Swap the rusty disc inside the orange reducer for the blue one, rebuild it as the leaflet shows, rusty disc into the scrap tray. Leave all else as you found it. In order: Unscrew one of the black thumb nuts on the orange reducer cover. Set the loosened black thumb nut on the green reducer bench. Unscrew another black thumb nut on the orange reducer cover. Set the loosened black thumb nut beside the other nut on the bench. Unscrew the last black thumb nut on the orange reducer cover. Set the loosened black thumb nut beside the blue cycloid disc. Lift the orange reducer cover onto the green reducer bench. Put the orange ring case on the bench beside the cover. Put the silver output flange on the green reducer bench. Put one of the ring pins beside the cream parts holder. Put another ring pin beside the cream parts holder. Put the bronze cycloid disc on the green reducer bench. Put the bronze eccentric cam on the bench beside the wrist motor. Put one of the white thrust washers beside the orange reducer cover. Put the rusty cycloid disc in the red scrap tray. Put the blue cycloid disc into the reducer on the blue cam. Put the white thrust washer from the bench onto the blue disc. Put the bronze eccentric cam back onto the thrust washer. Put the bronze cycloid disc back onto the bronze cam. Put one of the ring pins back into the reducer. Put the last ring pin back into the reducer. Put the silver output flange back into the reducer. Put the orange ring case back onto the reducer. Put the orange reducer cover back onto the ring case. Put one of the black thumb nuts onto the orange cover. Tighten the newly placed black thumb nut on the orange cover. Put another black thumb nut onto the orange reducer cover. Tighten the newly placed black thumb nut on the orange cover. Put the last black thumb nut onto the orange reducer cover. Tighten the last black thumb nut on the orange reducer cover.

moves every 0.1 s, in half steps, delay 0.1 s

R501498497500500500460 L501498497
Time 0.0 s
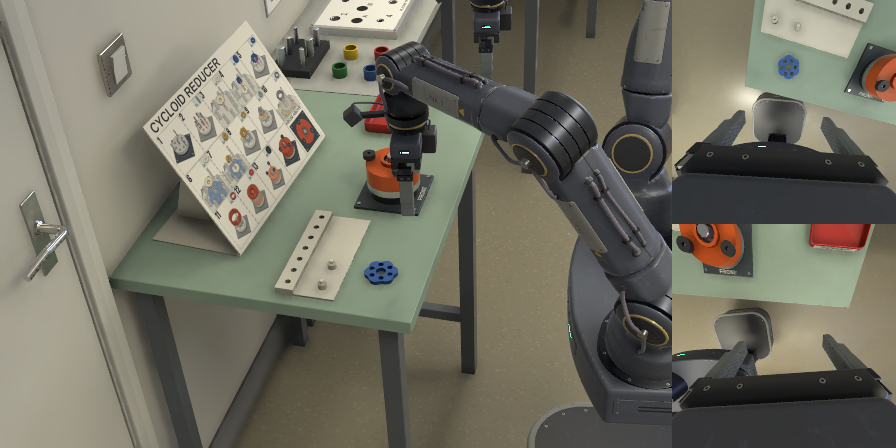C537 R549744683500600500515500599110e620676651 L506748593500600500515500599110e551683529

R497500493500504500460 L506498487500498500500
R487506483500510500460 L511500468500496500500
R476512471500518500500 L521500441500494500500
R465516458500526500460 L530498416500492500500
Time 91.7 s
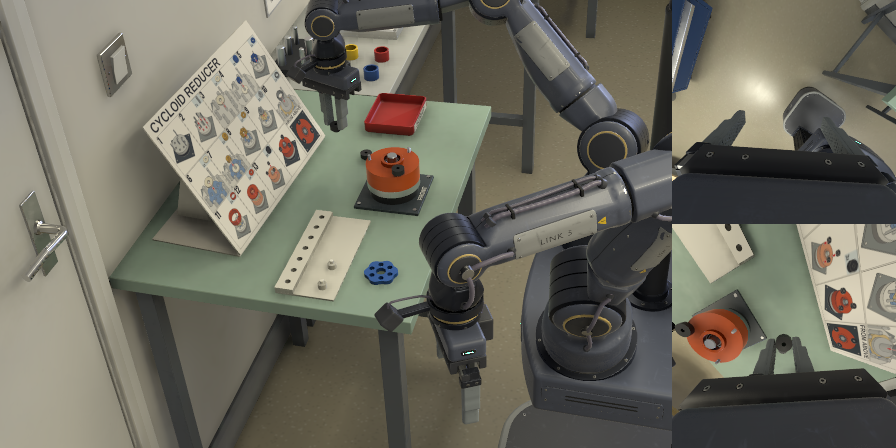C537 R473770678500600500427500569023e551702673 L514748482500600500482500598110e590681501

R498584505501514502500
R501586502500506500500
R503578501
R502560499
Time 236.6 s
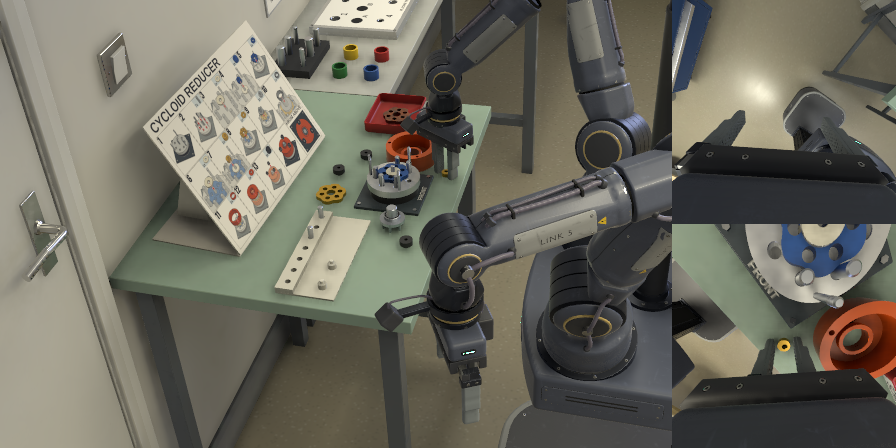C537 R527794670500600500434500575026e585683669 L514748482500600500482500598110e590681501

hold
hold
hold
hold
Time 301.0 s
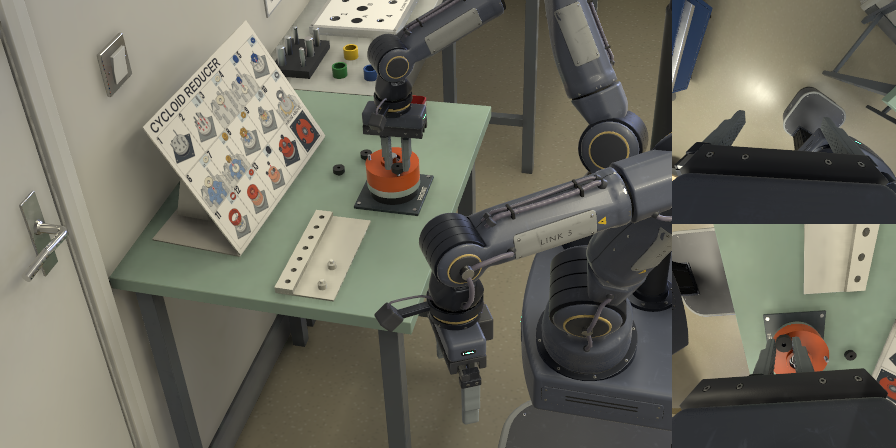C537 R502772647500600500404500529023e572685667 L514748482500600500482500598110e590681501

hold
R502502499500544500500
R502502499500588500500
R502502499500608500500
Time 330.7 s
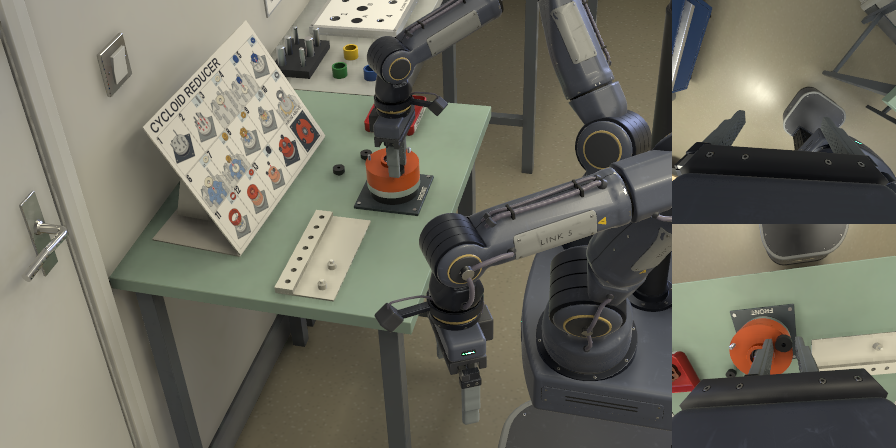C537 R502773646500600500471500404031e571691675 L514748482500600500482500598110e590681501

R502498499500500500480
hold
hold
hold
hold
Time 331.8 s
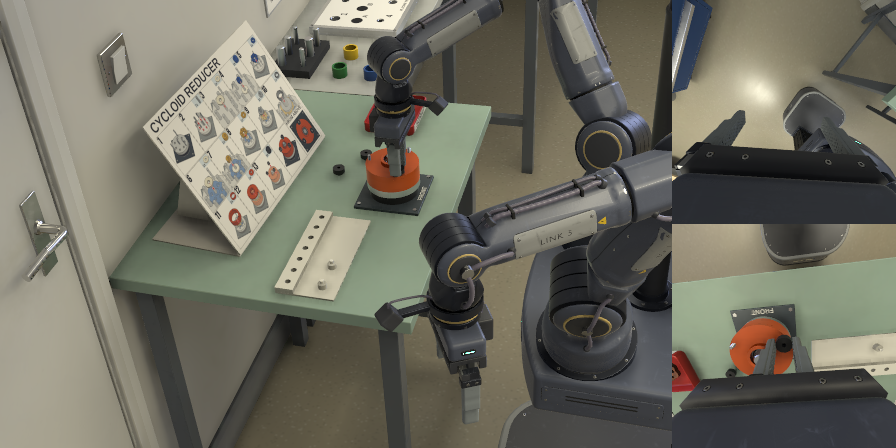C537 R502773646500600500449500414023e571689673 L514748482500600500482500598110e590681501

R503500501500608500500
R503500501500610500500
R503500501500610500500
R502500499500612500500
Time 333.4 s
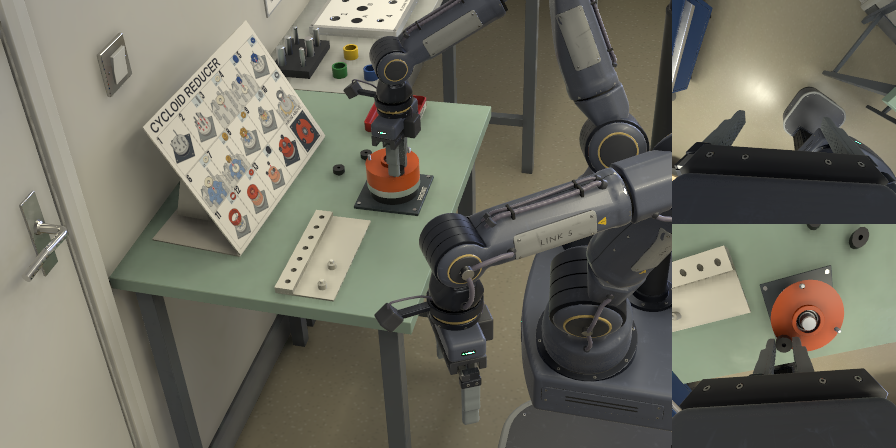C537 R502773646500600500569500572023e572681658 L514748482500600500482500598110e590681501

R503500501498606501500
R503500501498582501500
R503500501500556500500
R503500501500542500500
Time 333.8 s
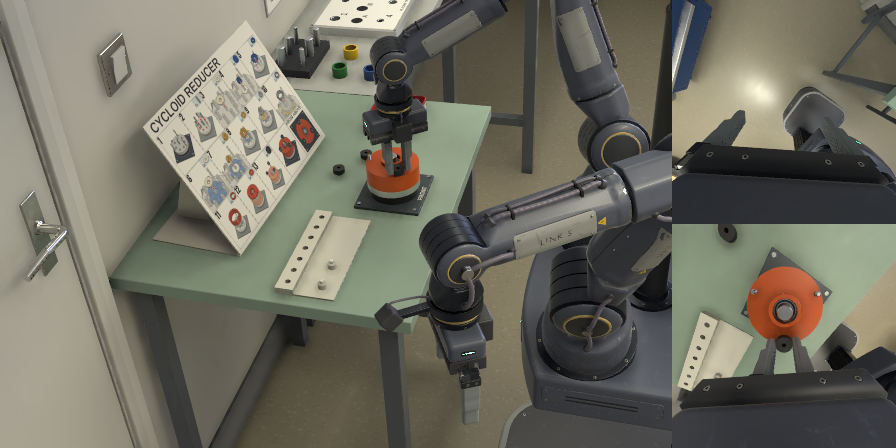C537 R502773646500600500597500523023e572680655 L514748482500600500482500598110e590681501

R503500501500540500500
R503500501500538500500
R503500501500538500500
R503500501500538500500
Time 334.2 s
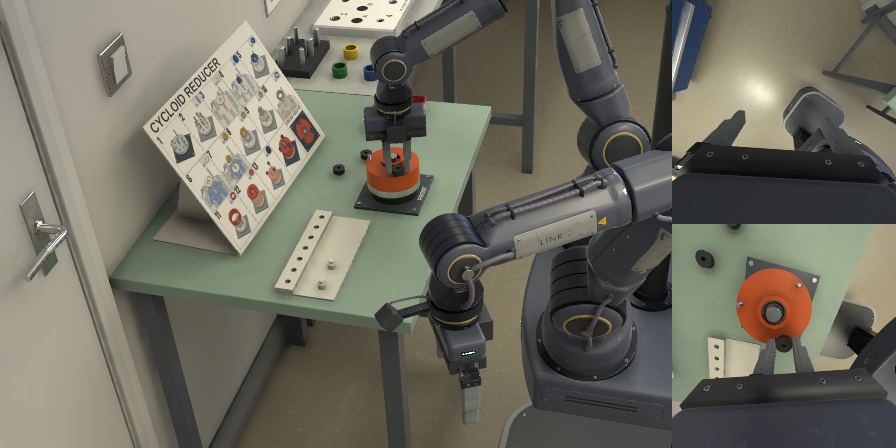C537 R502773646500600500599500489023e572679653 L514748482500600500482500598110e590681501

R503500501500538500500
R503500501500538500500
R503500501500540500500
R503500501500540500500
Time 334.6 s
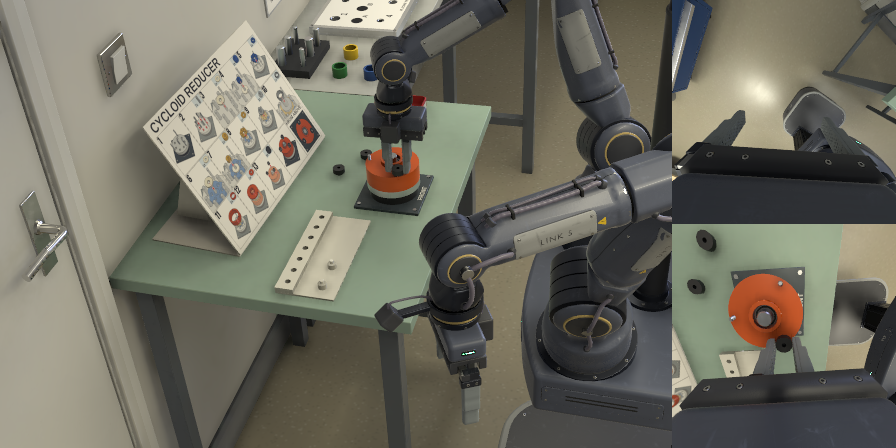C537 R502773646500600500594500466023e572679652 L514748482500600500482500598110e590681501

R503500501500538500500
R502500499500528500500
R502500499500520500500
R500500500500514500500
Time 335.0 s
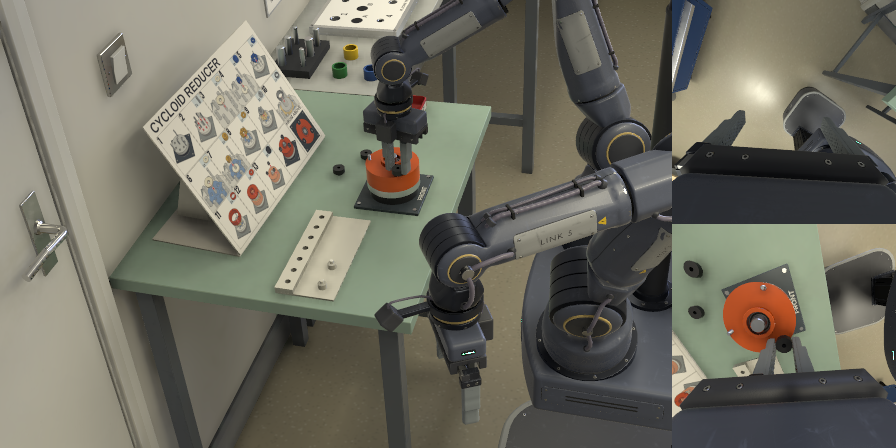C537 R502773646500600500583500444023e572679651 L514748482500600500482500598110e590681501

R500500500500514500500
R502500499500514500500
R502500499498514501500
R502500499498514501500
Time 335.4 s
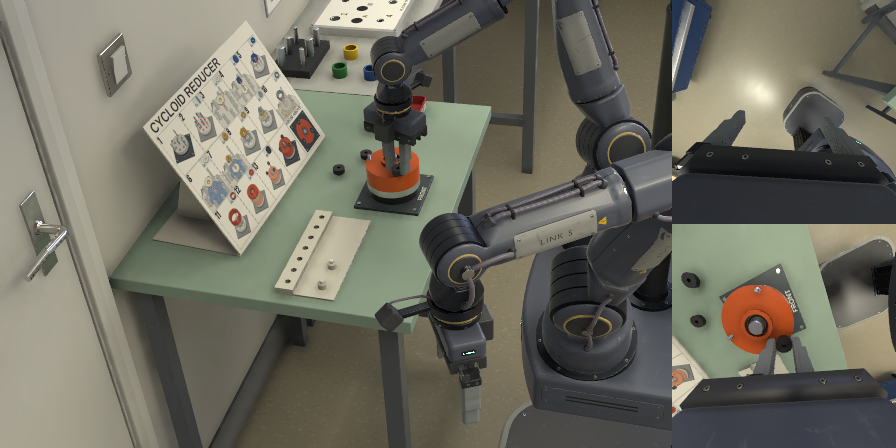C537 R502773646500600500577500436023e572679650 L514748482500600500482500598110e590681501

R503500501500514500500
R503500501500516500500
R503500501500516500500
R502500499500514500500
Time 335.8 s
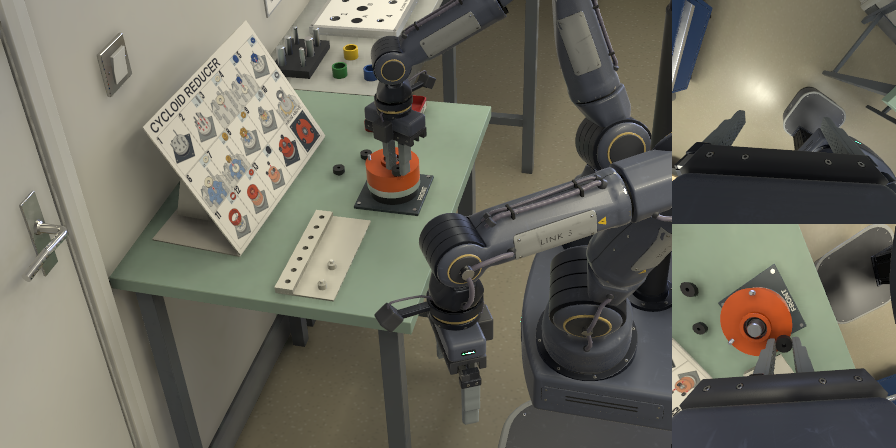C537 R502773646500600500570500429023e572678650 L514748482500600500482500598110e590681501

R503498501500498500500
hold
hold
hold
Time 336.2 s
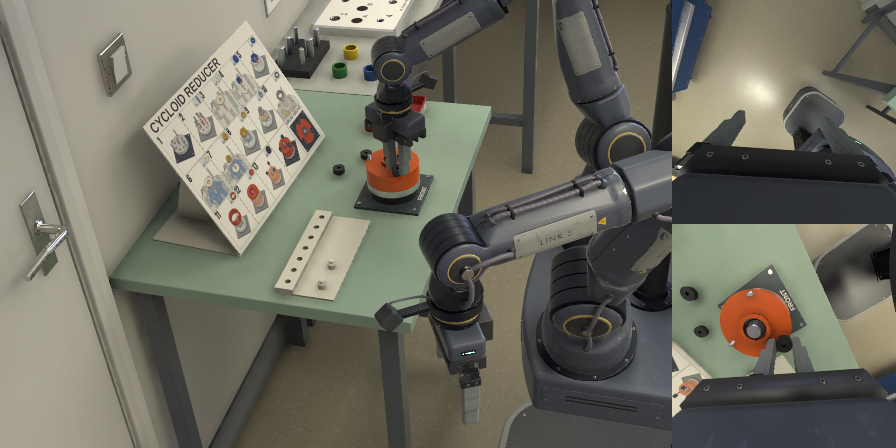C537 R502773646500600500570500429023e572678650 L514748482500600500482500598110e590681501

hold
R503498501500498500510
hold
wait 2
R500494500
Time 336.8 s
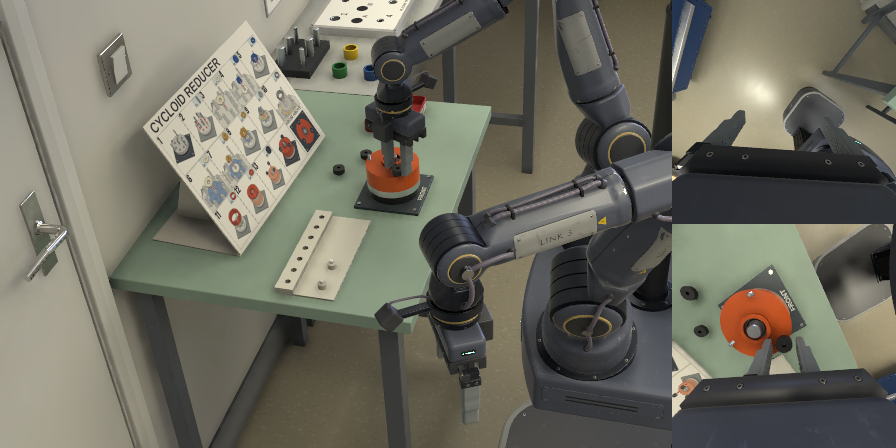C537 R502773647500600500571500429033e572678650 L514748482500600500482500598110e590681501

R500478500500496500500
R497464503500492500500
R492470512500480500500
R484484519500468500500
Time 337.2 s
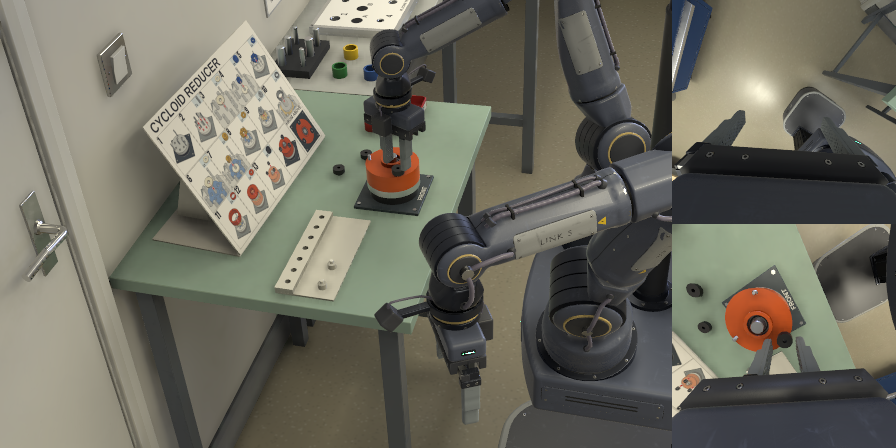C537 R501768648500600500576500435033e573678650 L514748482500600500482500598110e590681501

R481496522500462500500
R481500522500462500500
R481498524500462500500
R481498522500462500500
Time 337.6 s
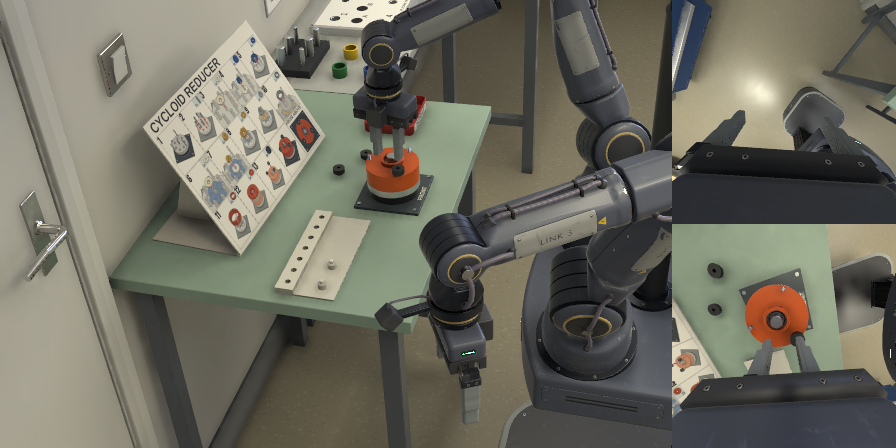C537 R497767652500600500590500456033e569680652 L514748482500600500482500598110e590681501

R481500522501462502500
R481500522501462502500
R482498522500462500500
R481498522500462500500
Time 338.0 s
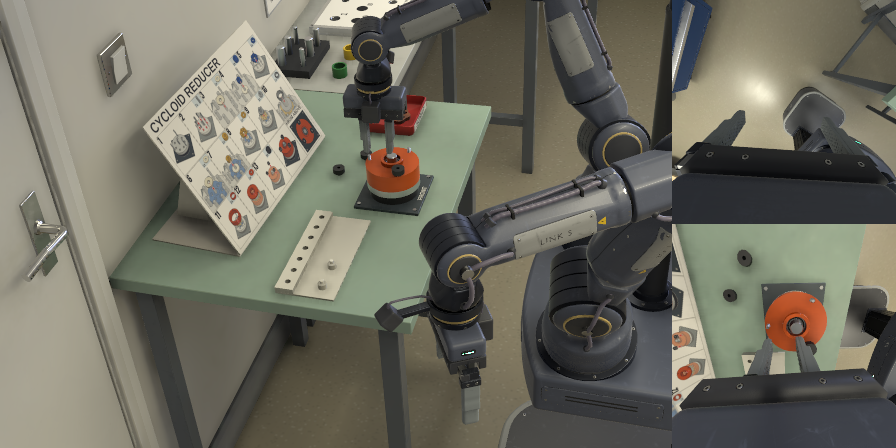C537 R492767657500600500599500487033e566682654 L514748482500600500482500598110e590681501

R481498522500462500500
R481500522500462500500
R481500522500462500500
R482498522501464502500
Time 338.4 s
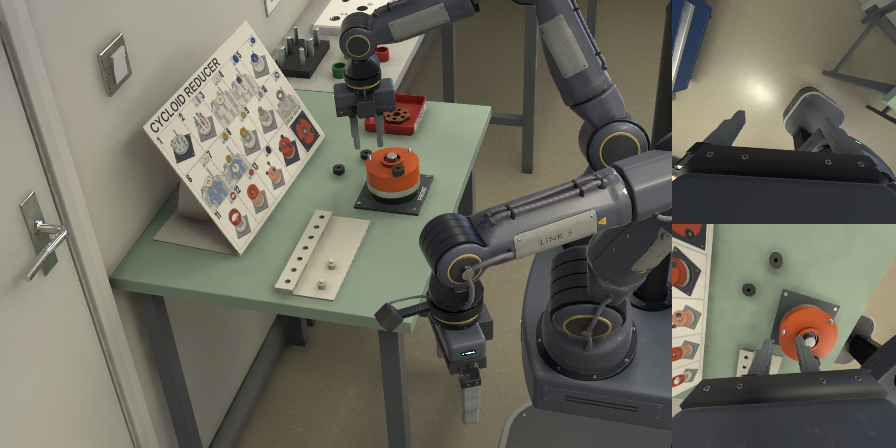C537 R488767661500600500599500512033e562685657 L514748482500600500482500598110e590681501

R481500522501462502500
R481498522500462500500
R482498522500464500500
R481498522500462500500
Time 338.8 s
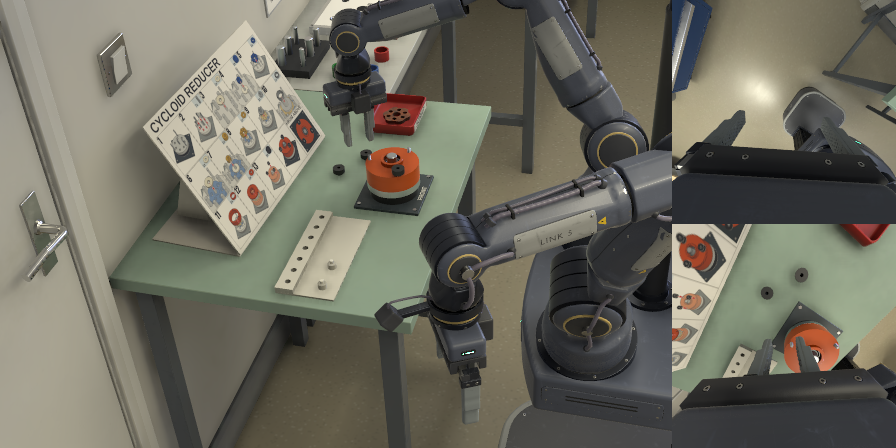C537 R484767666500600500592500539033e558688659 L514748482500600500482500598110e590681501

R481500522500460500500
R481500522500462500500
R482498522501462502500
R482498522501462502500
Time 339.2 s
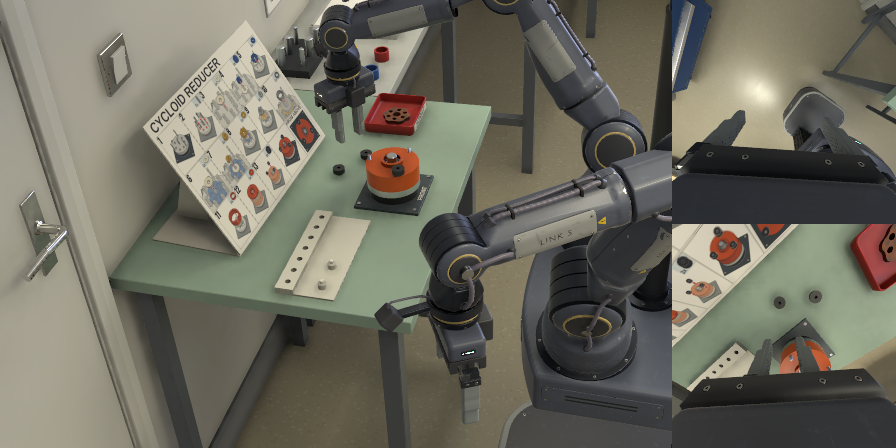C537 R478767671500600500575500567033e555692662 L514748482500600500482500598110e590681501

R481500522500462500500
R481504522500464500500
R482518522500464500500
R483538517500466500500
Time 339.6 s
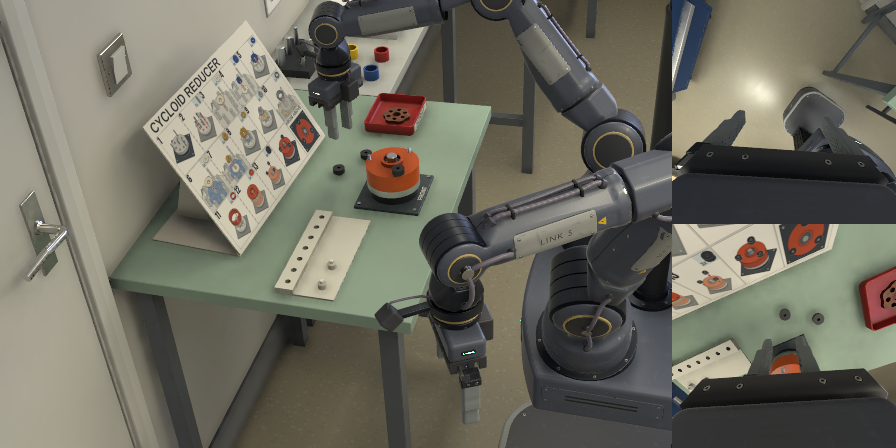C537 R474769676500600500553500585033e550696665 L514748482500600500482500598110e590681501

R488564513500478500500
R494576507501490502500
R501564502501496502500
R503538501
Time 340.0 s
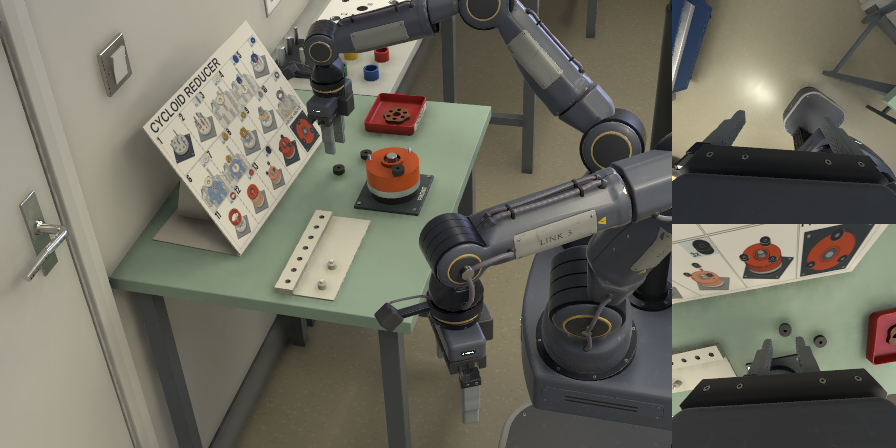C537 R472782678500600500544500590033e546701667 L514748482500600500482500598110e590681501

R503518501
hold
hold
R502500499
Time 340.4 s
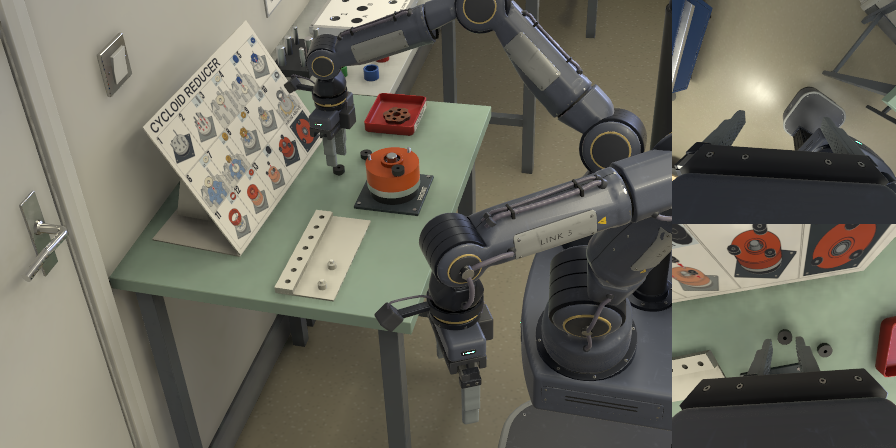C537 R472786678500600500543500590033e546702667 L514748482500600500482500598110e590681501

R502512499
R504526500500502500500
R504530500
R503524501
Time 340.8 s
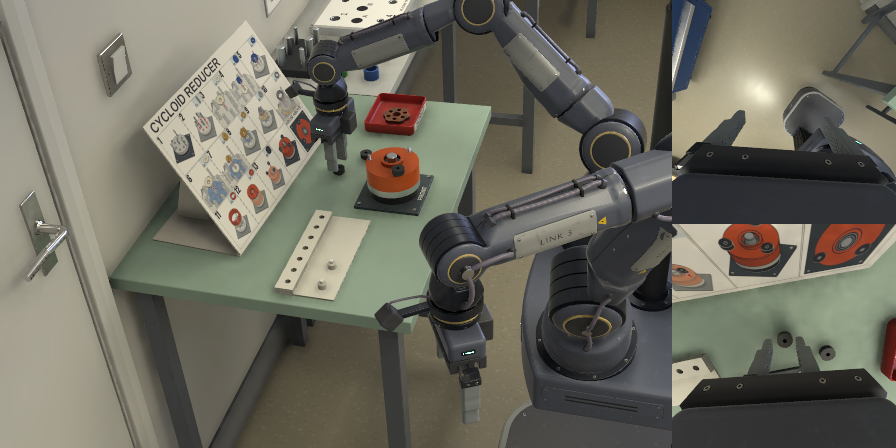C537 R472791678500600500544500590033e545703668 L514748482500600500482500598110e590681501

R503514501
hold
hold
R502498499500500500467
hold
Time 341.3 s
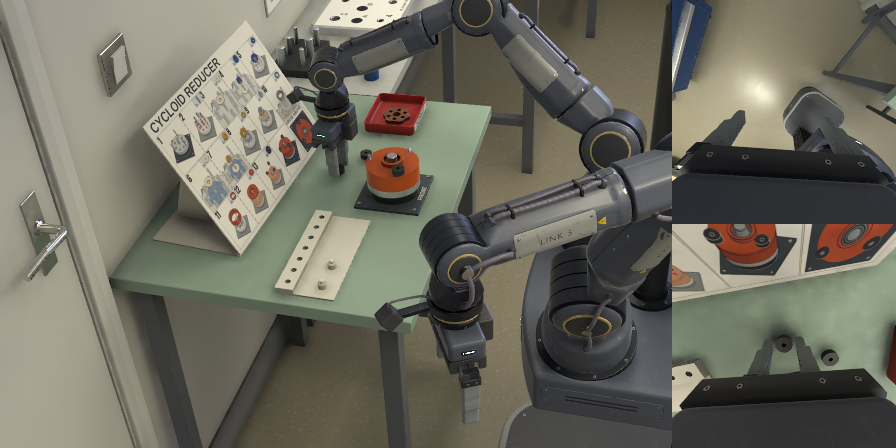C537 R473792678500600500544500590033e545704668 L514748482500600500482500598110e590681501

hold
hold
hold
hold
